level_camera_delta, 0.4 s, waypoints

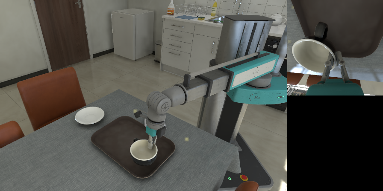R 40 574 548, -9 99 -10, 65 14 74, 5. Camera 655, 1 53 85, 100 -1 0

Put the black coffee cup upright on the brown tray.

R487500508500489501495
